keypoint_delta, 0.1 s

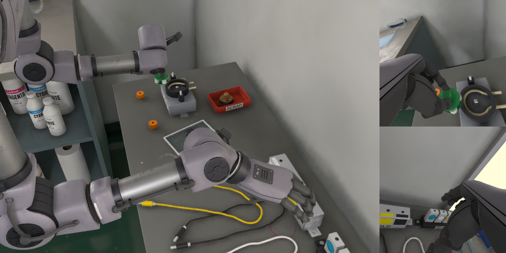R 164 654 501, 29 95 5, 93 -27 -24, 96, tips 15 -12 123, 26 105 124, 5 106 125, -16 106 122, -40 102 103. L -132 689 1073, 21 97 14, 56 0 -83, 4, tips 14 -32 124, 21 -58 125, 5 -44 63, -12 -42 57, -28 -39 52. Base. Camera 838, -3 66 75, 100 5 0

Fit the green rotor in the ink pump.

R500500500 L530507529501500487515500484t505480493i498520491m500499499r500500500l500499499
